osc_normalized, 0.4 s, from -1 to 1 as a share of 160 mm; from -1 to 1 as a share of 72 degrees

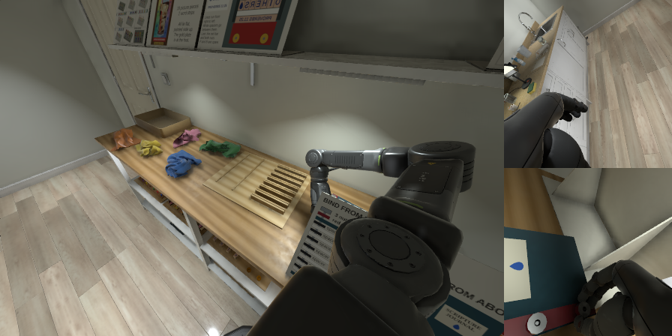R 165 -533 64, 0 0 -100, -79 62 0, 16, tips 15 31 125, 24 62 125, 7 61 125, -10 40 66, -21 39 60. L 276 381 343, 0 0 -100, -87 -50 0, 96, tips 15 12 123, 21 -106 124, 4 -106 125, -13 -107 122, -28 -104 102. Base. Head -43 39. Camera 53 -59 618, 57 -53 -62, -68 -73 0

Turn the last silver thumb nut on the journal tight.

[-0.003, -0.004, -0.001, -0.003, 0.000, -0.301, 1.00, 0.008, 0.038, -0.015, -0.006, 0.000, -0.007, -0.006, -0.002, -0.006, 0.000, 0.000, -0.020, 0.004, 0.000, -0.020, -0.001, -0.001, 0.001, 0.000, 0.000, 0.000, -1.00, 0.000, 0.000, 0.000, 0.000, 0.000, 0.000, 0.000, 0.000, 0.000, 0.000, 0.000, 0.000, 0.000, 0.000, 0.000, 0.000, 0.000, 0.000, 0.000, 0.000]
